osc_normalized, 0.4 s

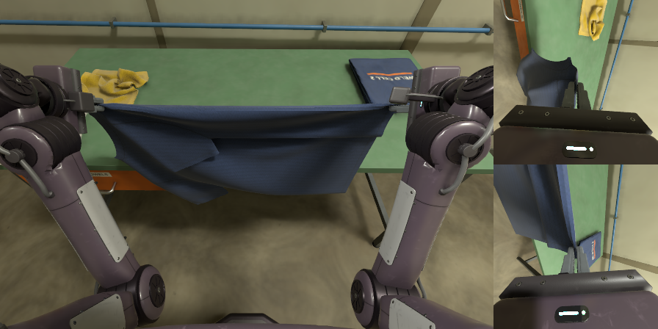R 544 -319 1071, 76 0 -65, 65 0 76, 5. L 544 319 1071, 76 0 -66, 66 0 76, 5. Base. Head 0 52. Camera 130 0 1397, 61 0 -79, 0 -100 0

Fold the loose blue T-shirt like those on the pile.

[-0.028, 0.001, -0.356, 0.001, 0.269, 0.000, 0.87, -0.021, 0.000, -0.355, 0.000, 0.269, 0.011, 0.88, 0.000, 0.000, 0.000, 0.000, 0.000]
